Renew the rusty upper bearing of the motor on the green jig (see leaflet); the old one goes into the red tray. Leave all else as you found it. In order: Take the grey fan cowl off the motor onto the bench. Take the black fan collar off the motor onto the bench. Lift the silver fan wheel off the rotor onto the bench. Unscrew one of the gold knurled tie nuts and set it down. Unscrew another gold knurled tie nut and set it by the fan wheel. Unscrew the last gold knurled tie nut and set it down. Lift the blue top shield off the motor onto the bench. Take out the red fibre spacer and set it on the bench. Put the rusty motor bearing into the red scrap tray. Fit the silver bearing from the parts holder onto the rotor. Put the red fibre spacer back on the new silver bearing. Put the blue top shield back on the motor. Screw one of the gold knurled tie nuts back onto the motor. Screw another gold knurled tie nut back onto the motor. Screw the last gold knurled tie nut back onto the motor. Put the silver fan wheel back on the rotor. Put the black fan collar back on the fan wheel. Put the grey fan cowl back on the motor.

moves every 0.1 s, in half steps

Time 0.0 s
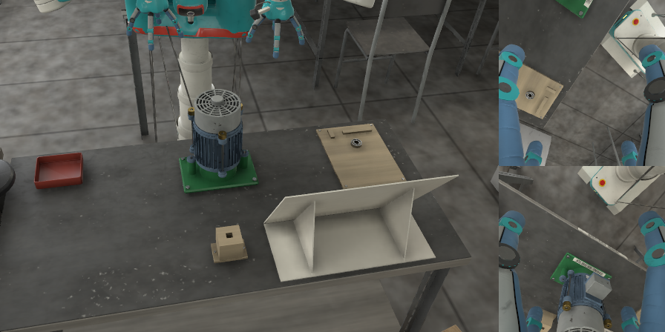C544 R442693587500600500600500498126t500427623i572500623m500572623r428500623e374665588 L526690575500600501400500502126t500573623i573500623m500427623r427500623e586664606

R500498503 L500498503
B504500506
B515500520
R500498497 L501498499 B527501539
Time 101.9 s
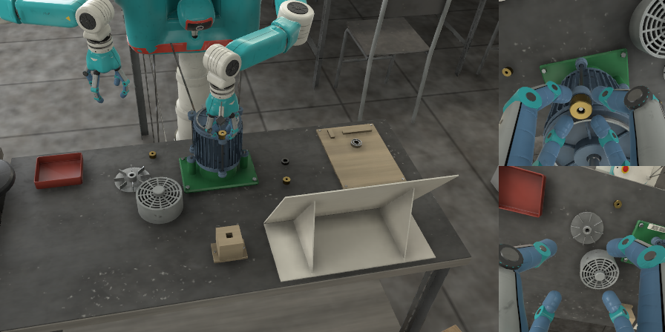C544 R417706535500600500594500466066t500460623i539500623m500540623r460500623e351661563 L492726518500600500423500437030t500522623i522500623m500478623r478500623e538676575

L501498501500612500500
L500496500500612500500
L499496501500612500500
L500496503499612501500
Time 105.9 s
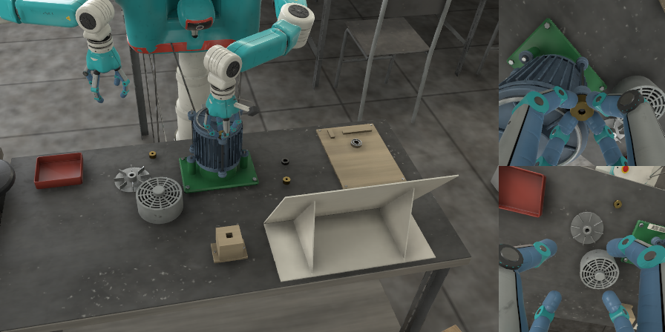C544 R417706535500600500594500466066t500460623i539500623m500540623r460500623e351661563 L492727519500600500539500408016t500515622i515500622m500486622r485500623e537678575

L500494500500388500500
L500494500500388500500
L500494500500388500500
L500494500500388500500
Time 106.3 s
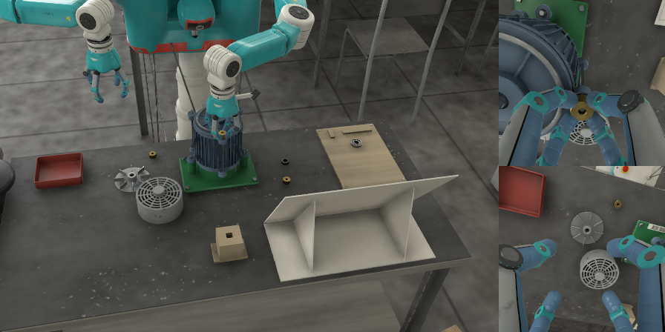C544 R417706535500600500594500466066t500460623i539500623m500540623r460500623e351661563 L492727519500600500594500466016t500515622i515500622m500486622r485500623e537679575

L500494500500394500500t500488494i482501490m499518490r519501490
L500494500500434500500t500496498i494500497m500506497r507500497
L500492500500486500500t500501500i501500500m500499500r499500500
L500492500500544500500t500502500i502500500m500498500r498500500
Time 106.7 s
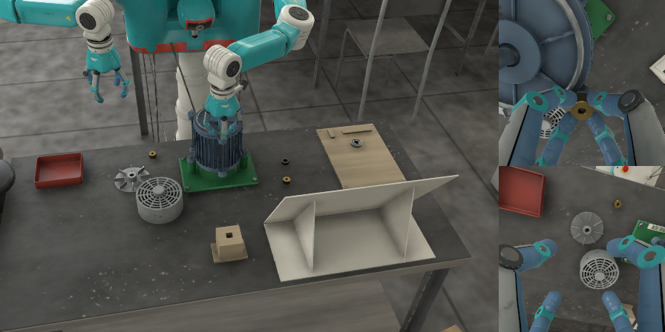C544 R417706535500600500594500466066t500460623i539500623m500540623r460500623e351661563 L492727519500600500599500513018t500516623i516500623m500485623r485500623e537679575

L500492500500588500500t500503500i503500500m500497500r497500500
L501494501499608501500t500503500m500497500r497500500
L501496501497612500500i502500500r497500500
L500496503499612499500t500501500i501500500
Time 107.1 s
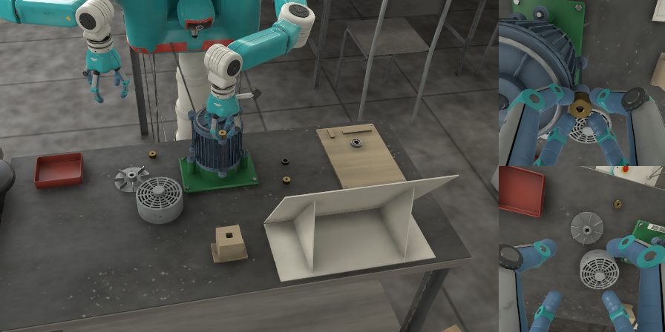C544 R417706535500600500594500466066t500460623i539500623m500540623r460500623e351661563 L492726518500600500588500453024t500519623i519500623m500482623r482500623e538677575

L499496504500612500500
L499498501500612500500i501500500m500498500r498500500e497502500
L499498501500612500500t500501500r498500500
L500498503500612500500i502500500m500498500r498500500
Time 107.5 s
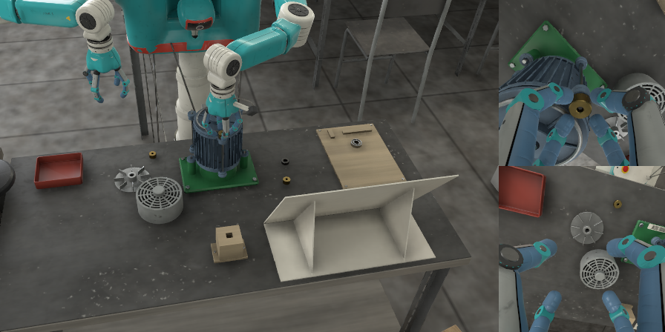C544 R417706535500600500594500466066t500460623i539500623m500540623r460500623e351661563 L492726518500600500515500401027t500520623i520500623m500480623r480500623e537677575

L500496503499612501500t500502500m500498500
L500496503499610501500r499500500
L500498503499610499500
L500498503499612499500
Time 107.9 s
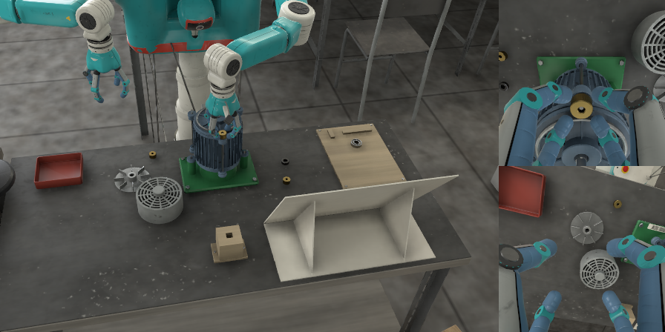C544 R417706535500600500594500466066t500460623i539500623m500540623r460500623e351661563 L492726518500600500437500422030t500522623i522500623m500478623r478500623e538676575

L499496501500612500500
L500496500500612500500
L499498501500612500500
L500498503499612501500
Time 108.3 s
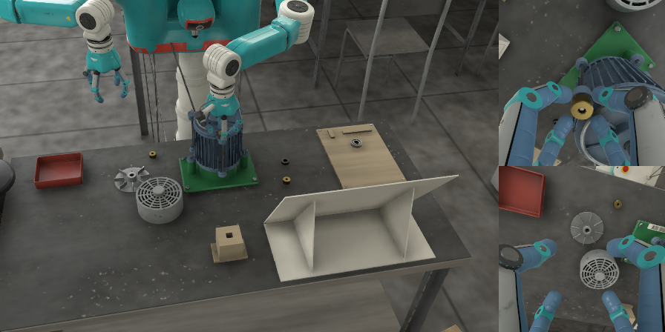C544 R417706535500600500594500466066t500460623i539500623m500540623r460500623e351661563 L492726518500600500400500494031t500522623i522500623m500478623r478500623e538674574

L501496501499612501500
L501496501500612500500e501502501
L499498501500612500500
L499498504500612500500
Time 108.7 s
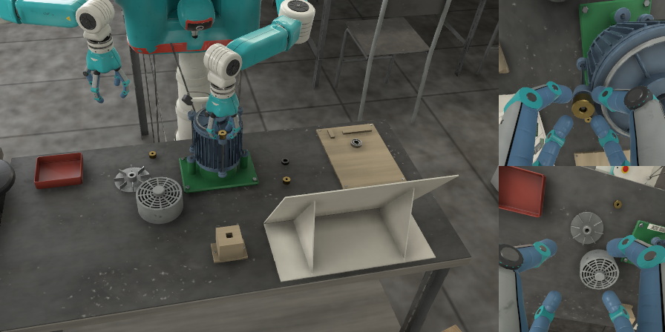C544 R417706535500600500594500466066t500460623i539500623m500540623r460500623e351662563 L492726518500600500429500570031t500522623i522500623m500478623r478500623e538675574

L500496503500612500500
L501498501500610500500
L499498501500610500500
L499498501500612500500
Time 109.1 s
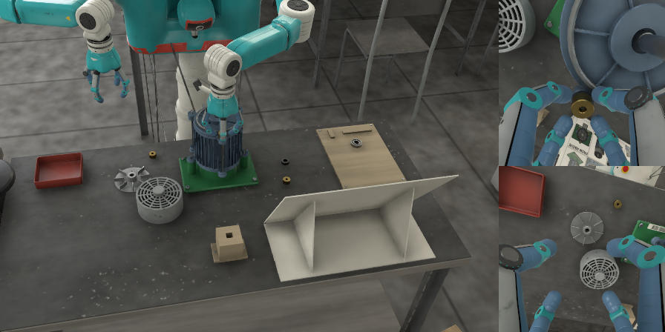C544 R417706535500600500594500466066t500460623i539500623m500540623r460500623e351661563 L492726518500600500503500600031t500522623i522500623m500478623r478500623e538674574

L500498503500606500500t500497500i496500500m500504500r504500500
L500500503499568501500t500496500i495500500
L499502501499526501500m500504500r505500500
Lt500496500i495500500m500505500r505500500
